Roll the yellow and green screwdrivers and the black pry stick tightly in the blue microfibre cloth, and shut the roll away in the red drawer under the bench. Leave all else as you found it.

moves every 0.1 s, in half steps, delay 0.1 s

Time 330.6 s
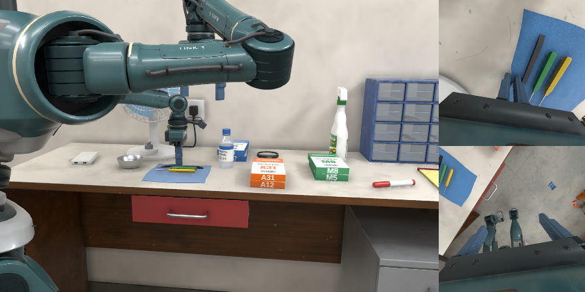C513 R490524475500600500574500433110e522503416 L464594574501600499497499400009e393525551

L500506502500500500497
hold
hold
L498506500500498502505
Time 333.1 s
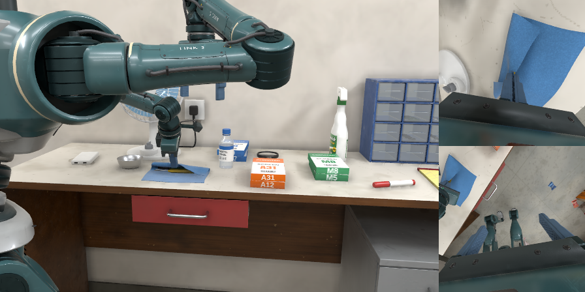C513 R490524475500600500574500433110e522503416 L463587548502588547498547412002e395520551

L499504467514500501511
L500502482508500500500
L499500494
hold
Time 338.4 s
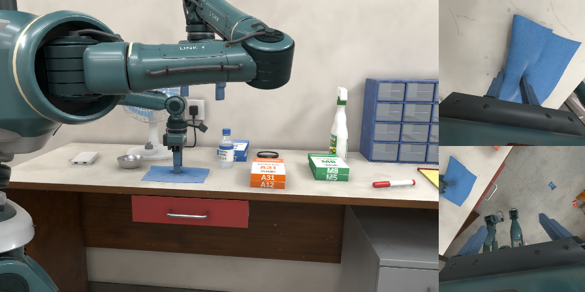C513 R490524475500600500574500433110e522503416 L466593552500600500497500400035e391526552

hold
hold
hold
hold
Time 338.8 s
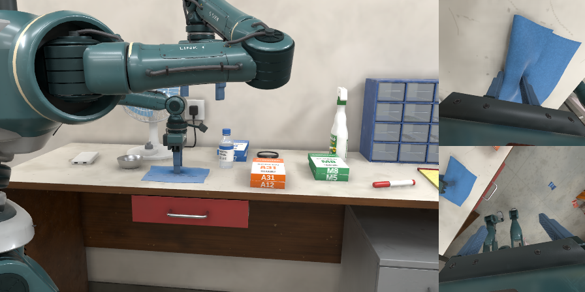C513 R490524475500600500574500433110e522503416 L466593552500600500497500400035e391526552

hold
hold
hold
hold
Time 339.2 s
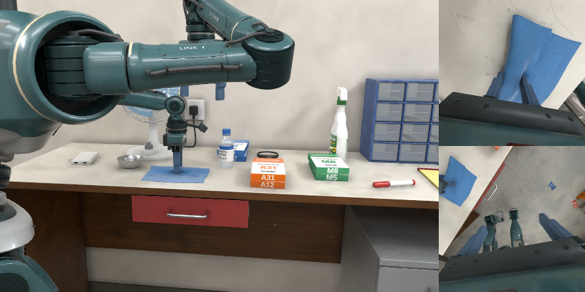C513 R490524475500600500574500433110e522503416 L466593552500600500497500400035e391526552

hold
hold
hold
hold
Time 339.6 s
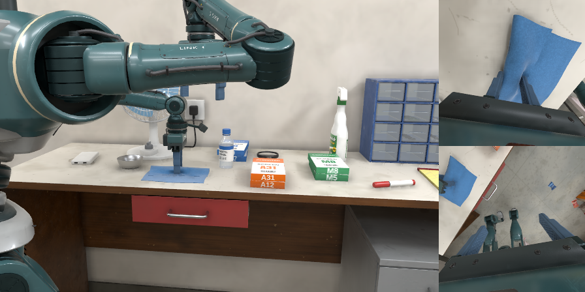C513 R490524475500600500574500433110e522503416 L466593552500600500497500400035e391526552

hold
hold
hold
hold
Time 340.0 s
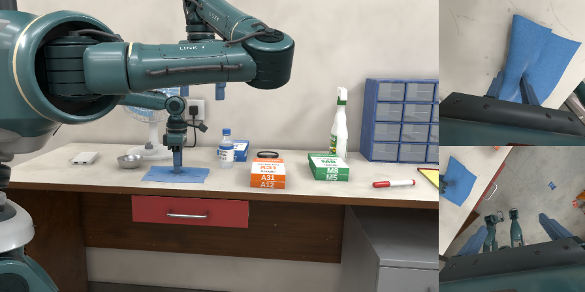C513 R490524475500600500574500433110e522503416 L466593552500600500497500400035e391526552

hold
hold
hold
hold
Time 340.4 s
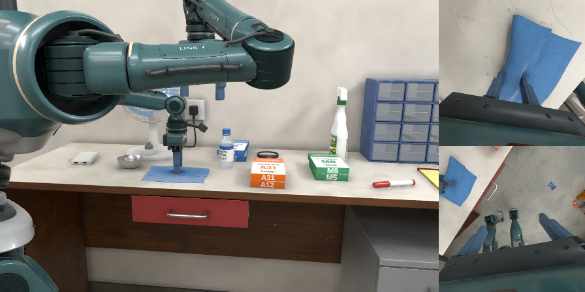C513 R490524475500600500574500433110e522503416 L466593552500600500497500400035e391526552

hold
hold
hold
hold
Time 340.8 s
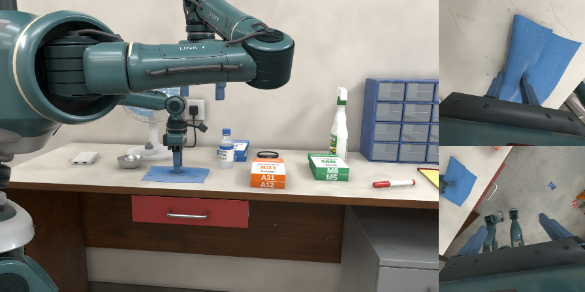C513 R490524475500600500574500433110e522503416 L466593552500600500497500400035e391526552

hold
hold
hold
hold
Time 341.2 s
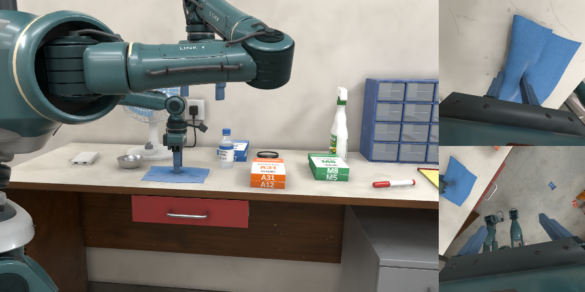C513 R490524475500600500574500433110e522503416 L466593552500600500497500400035e391526552

hold
hold
hold
hold
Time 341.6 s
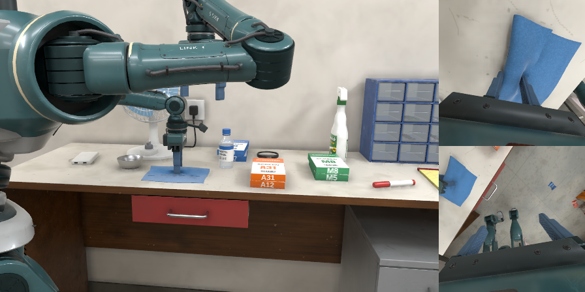C513 R490524475500600500574500433110e522503416 L466593552500600500497500400035e391526552

hold
hold
hold
hold
